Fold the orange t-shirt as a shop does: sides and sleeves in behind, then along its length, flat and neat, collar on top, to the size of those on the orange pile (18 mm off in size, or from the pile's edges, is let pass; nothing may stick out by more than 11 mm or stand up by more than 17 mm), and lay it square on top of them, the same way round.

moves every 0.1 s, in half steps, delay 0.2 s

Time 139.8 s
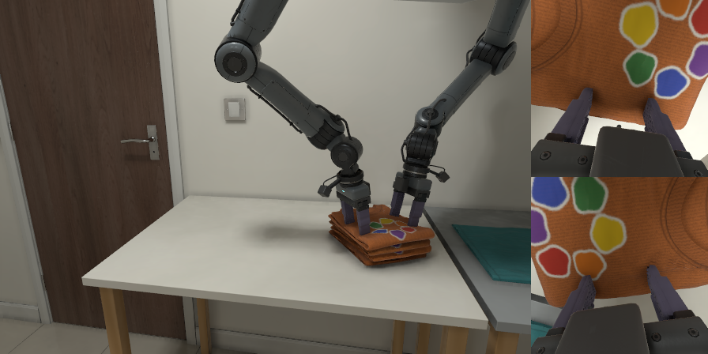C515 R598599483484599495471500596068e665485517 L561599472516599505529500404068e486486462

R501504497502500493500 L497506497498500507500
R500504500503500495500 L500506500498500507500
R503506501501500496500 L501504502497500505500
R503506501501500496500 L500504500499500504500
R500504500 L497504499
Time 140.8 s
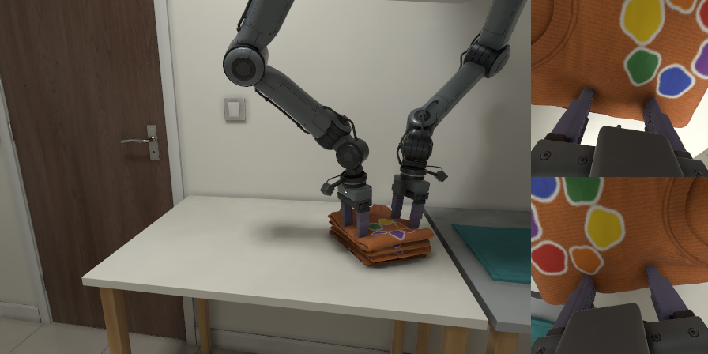C515 R599600483491600498471500596068e661487516 L560601472508600502529500404068e490488463

hold
R500492500 L500492500e498494507
R500484500 L500484500
R501474502 L498474501
R500466500 L500466500
R500462500 L500462500
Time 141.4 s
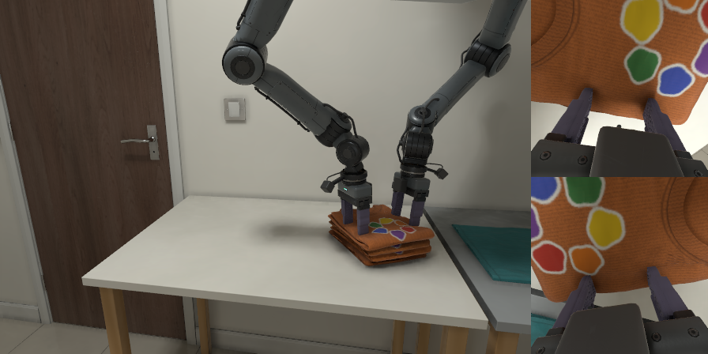C515 R599597483491600498471500596068e663485517 L560597472508600502529500404068e488486463

R502462499499500498504 L498462501500500500504
R501466497 L499466498
R503470495500500500513e505490509 L498470494500500500514
R507472489 L501472489501500502500
R508472487501500497525 L501472485501500502516
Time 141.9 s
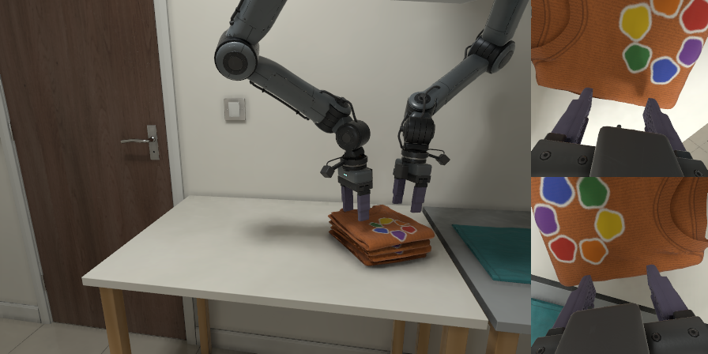C515 R599587483492600497471500596069e666483519 L560587471508600502529500404079e484484463

R509472484 L502472480e494494502
R508474485 L499474479499500503500e496496501
R506486492 L501484489
R503496497
hold
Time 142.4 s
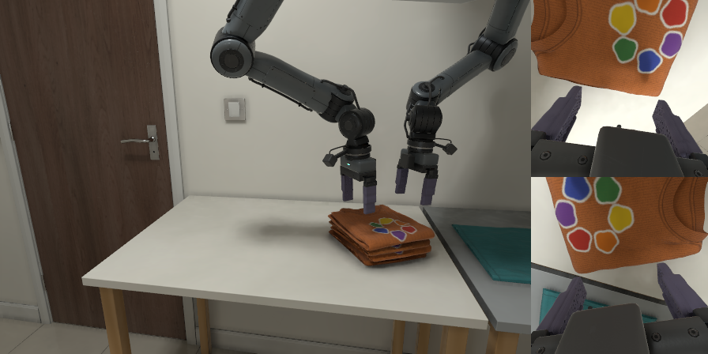C515 R601580479493600498471500596094e668482519 L560580467507600502529500404094e483483463

hold
hold
hold
R497500499
hold
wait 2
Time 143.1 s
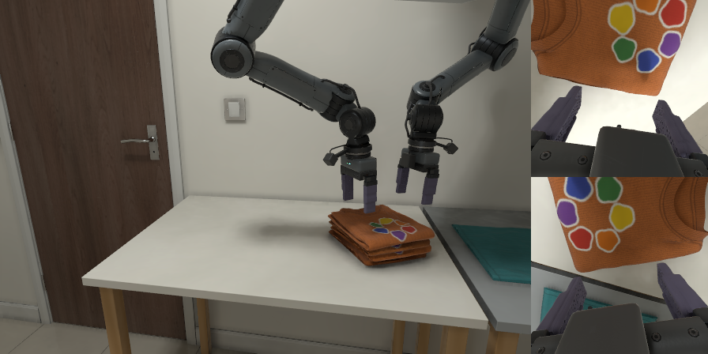C515 R601580479493600498471500596094e668482519 L560580467507600502529500404094e483483463

R488508489499500503487 L511508496501500496487
R477516480498500507476 L522516491501500491476
R473520475497500509500 L523520488503500491500
R478520478497500509469 L523520492503500491469
R479520482498500507500 L521520493502500493500
